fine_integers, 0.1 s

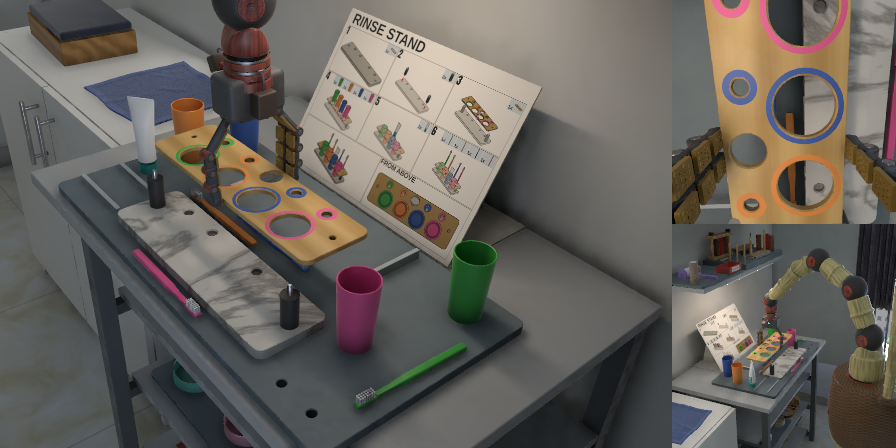R 505 -422 949, 1 -1 -100, -94 35 -2, 114. Base. Camera -259 -968 1519, 73 39 -56, 49 -87 5
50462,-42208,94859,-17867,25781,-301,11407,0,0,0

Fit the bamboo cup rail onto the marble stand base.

44750,-41117,96471,-17875,25832,-69,10454,2,19,2
